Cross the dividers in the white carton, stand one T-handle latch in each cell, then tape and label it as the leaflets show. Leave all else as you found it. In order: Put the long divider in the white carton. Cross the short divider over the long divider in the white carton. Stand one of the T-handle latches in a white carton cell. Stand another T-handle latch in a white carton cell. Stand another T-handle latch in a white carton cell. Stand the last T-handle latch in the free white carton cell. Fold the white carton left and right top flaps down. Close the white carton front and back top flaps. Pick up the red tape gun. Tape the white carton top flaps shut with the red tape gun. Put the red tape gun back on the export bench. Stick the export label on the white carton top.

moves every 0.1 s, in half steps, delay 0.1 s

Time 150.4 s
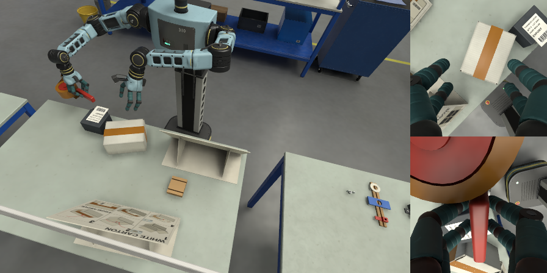C554 R344722475514598490555500583015t519485631i519517631m481517630r481485630e365663551 L431677420463591479451500587074t519545631i519455631m481455631r481545631e528621432

hold
hold
R501496502
R500496503
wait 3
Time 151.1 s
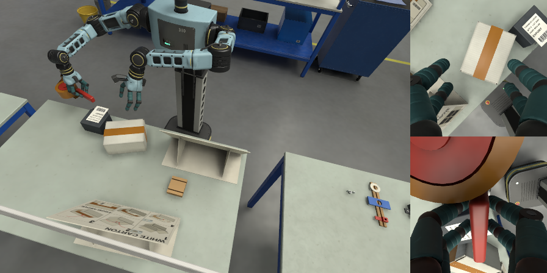C554 R343723475514598490555500583015t519485631i519517631m481517630r481485630e365663551 L431677420463591479451500587074t519545631i519455631m481455631r481545631e528621432

hold
B500498502
B501493508
B502485516
B503478524
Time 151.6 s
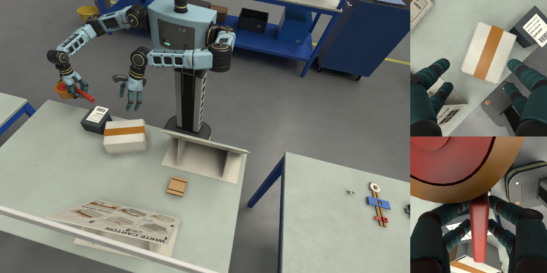C554 R342722472514599491553500585015t519485631i519517631m481517630r481485630e362663549 L431677419464590478448500585074t519545631i519455631m481455631r481545631e527621433

B504471531
B505464539
B507457546
Ri501462474m501464478r501535478 B508452551
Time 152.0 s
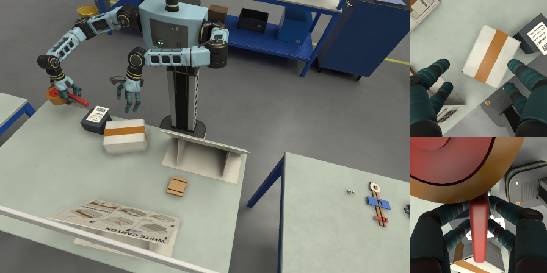C554 R335722460515599492544500590015t519485631i519517631m481517630r481485630e347663538 L429677416466590474440500580074t519545631i519455631m481455631r481545631e524621440

B509448556
B509444561
B510441565
B511438567
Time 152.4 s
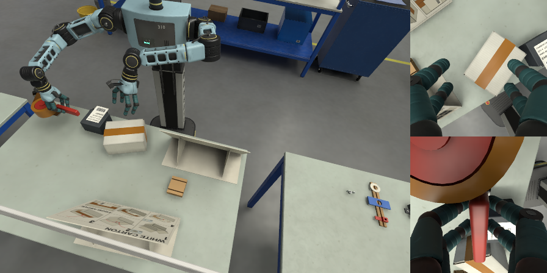C554 R327723438517598495528500596015t519485631i519517631m481517630r481485630e326663517 L427677411471591469427500569074t519545631i519455631m481455631r481545631e516621451

B511437568
B511436569
B511437568
B511438567
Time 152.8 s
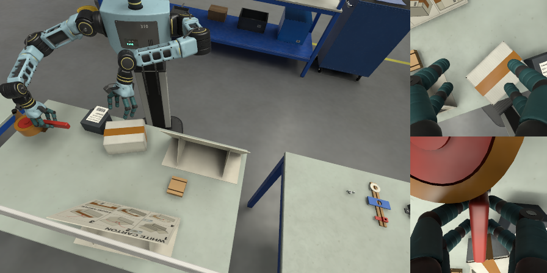C554 R323723411517598498509500600015t519485631i519517631m481517630r481485630e306663488 L426677404478591464415500553074t519545631i519455631m481455631r481545631e506621461

B510441564
B510444561
B509448556
B508453551
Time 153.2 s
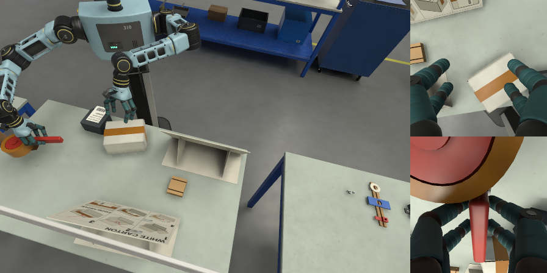C554 R323723387517598502491500600015t519485631i519517631m481517630r481485630e293663460 L426677398484591461407500537074t519545631i519455631m481455631r481545631e495621468

B506459545
B505465539
B504471532
B503478524
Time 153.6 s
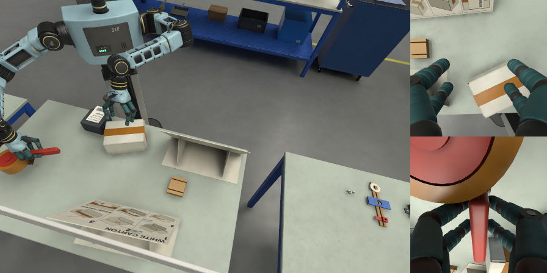C554 R326723371517598504480500598015t519485631i519517631m481517630r481485630e288663441 L427677394489591459404500526074t519545631i519455631m481455631r481545631e488621472

B502485515
B501493507
hold
hold
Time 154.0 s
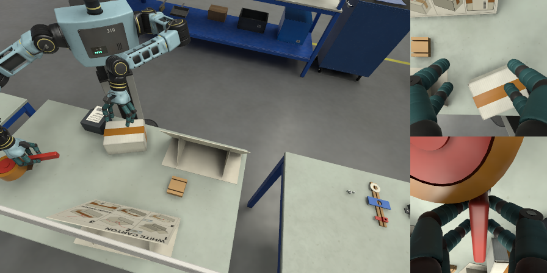C554 R327723367517599504477500597015t519485631i519517631m481517630r481485630e287663436 L428677394490591459403500524074t519545631i519455631m481455631r481545631e486621473

hold
hold
hold
R495524509499502504500
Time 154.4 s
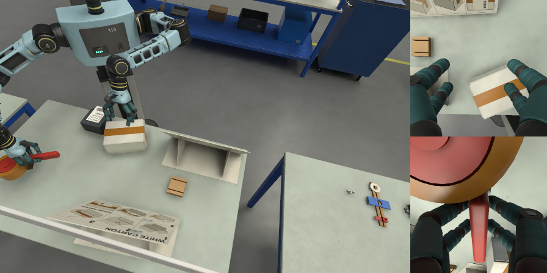C554 R327723368517599504477500597015t519485631i519517631m481517630r481485630e287663436 L428677394490591459403500524074t519545631i519455631m481455631r481545631e485621473

R494552517499504506500
R490582525499504508500
R490596525499504510500
R493598519
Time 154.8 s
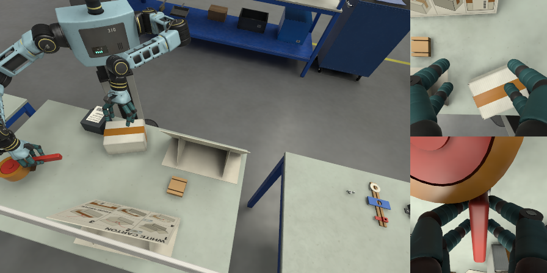C554 R326733370514599504479499598015t519485631i519517631m481517630r481485630e287666437 L428677394490591459403500524074t519545631i519455631m481455631r481545631e485621473

R496592512
R499580508497502504500
R501566504
R501546504
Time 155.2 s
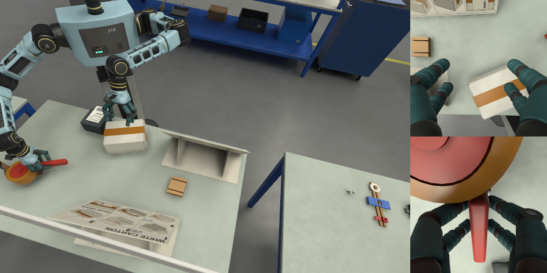C554 R325748371513599504480499598015t519485631i519517631m481517630r481485630e291672438 L428677393490591459403500524074t519545631i519455631m481455631r481545631e485621473

R499528504
R499514504
hold
Rt499523488i501462474m501464479r501535478
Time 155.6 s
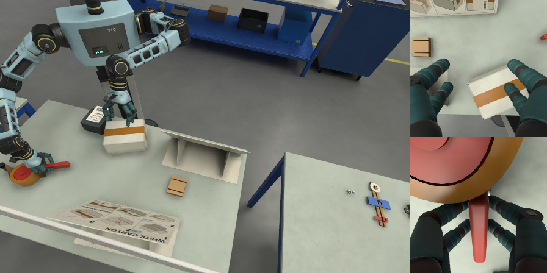C554 R325752371513599504480499598015t519485631i519517631m481517630r481485630e292674438 L428677394490591459403500524074t519545631i519455631m481455631r481545631e485621473

hold
hold
R502496502500500500500t500512495i501478490m501480492r501519491
Rt501500500i500501500m500499500r500499500
R502492502t501498500i500502500m500502500r500498500
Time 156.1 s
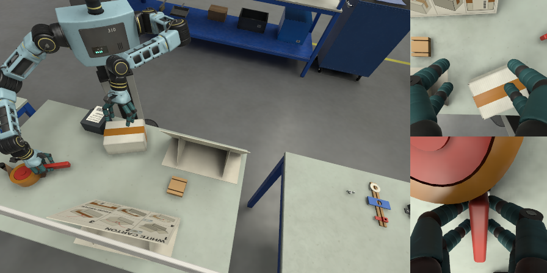C554 R325752371513599504480499598017t518484631i519517631m481517631r481484631e292674438 L428677394490591459403500524074t519545631i519455631m481455631r481545631e485621473

R501486504t500496500i500504500m500504500r500496500
R499468504t500489500i500510500m500510500r500490500
R499446504500498500500t500485500i500514500m500515500r500486500
R500420502500492500500t500490500i500509500m500509500r500489500e480468497
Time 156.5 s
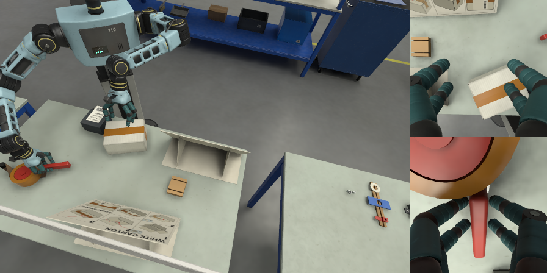C554 R325748371513599503480499598036t519474631i519526631m481526631r481476631e291672438 L428677394490591459403500524074t519545631i519455631m481455631r481545631e485621473

R502398502500484500500r500494500e478460495
R502384502500472500500
R501380504500462500500
R499392504502454500500
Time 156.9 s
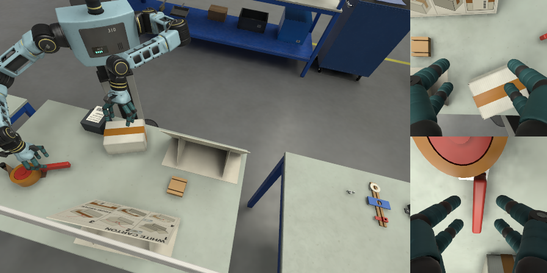C554 R325732371512599504469500595044t519470631i519530631m481530631r481470631e287664437 L428677394490591459403500524074t519545631i519455631m481455631r481545631e485621473

R499410504502454500500
R499440504502466500500
hold
hold
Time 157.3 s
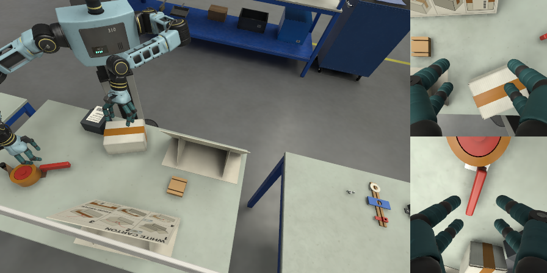C554 R325721371511599507450499587044t519470631i519530631m481530631r481470631e285659436 L428677394490591459403500524074t519545631i519455631m481455631r481545631e485621473

hold
R499496504500498500500
hold
hold
hold
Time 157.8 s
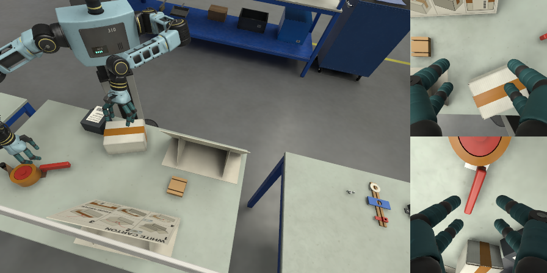C554 R325720371511599508449499586044t519470631i519530631m481530631r481470631e285658436 L428677394490591459403500524074t519545631i519455631m481455631r481545631e485621473

B495502493
B485507481
R499498506 B474513466
B464518453
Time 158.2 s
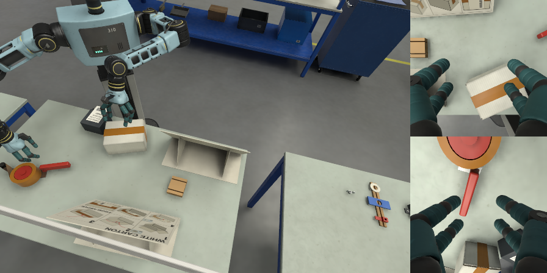C554 R318721379511599508453498588044t519470631i519530631m481530631r481470631e281658447 L422677396488591460404500528074t519545631i519455631m481455631r481545631e483621474

B456522442
B449526433
B444530426
B441532422
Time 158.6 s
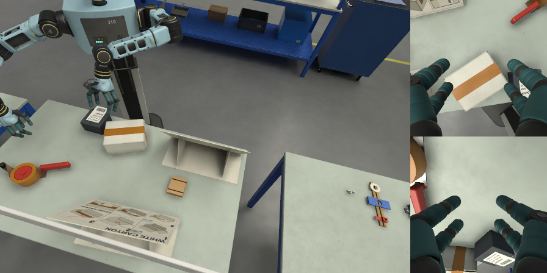C554 R292721423512599505473499596044t519470631i519530631m481530631r481470631e271658489 L397677419480591463412500548074t519545631i519455631m481455631r481545631e475621479

B441532421
B443530423
B446528428
B452525436
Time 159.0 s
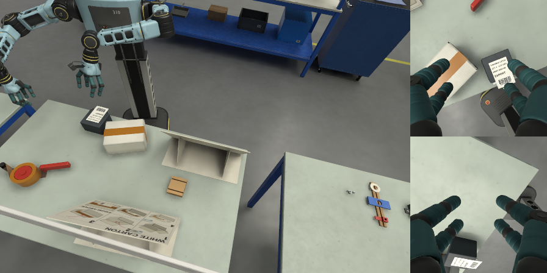C554 R278720466513599502492499600044t519470631i519530631m481530631r481470631e270659541 L380676442473590467423500564074t519545631i519455631m481455631r481545631e466621487

B459522445
R504498499500500500500 B468517457
B477511471
B489505485
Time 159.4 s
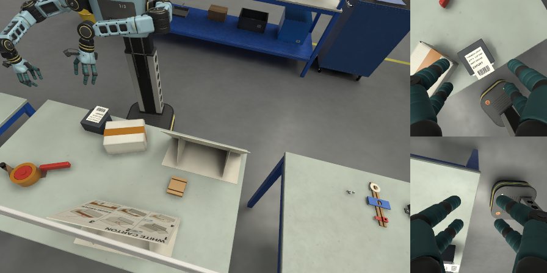C554 R273720496513599500505499600044t519470631i519530631m481530631r481470631e275659571 L371676459469590471432500573074t519545631i519455631m481455631r481545631e462622492

hold
hold
hold
hold
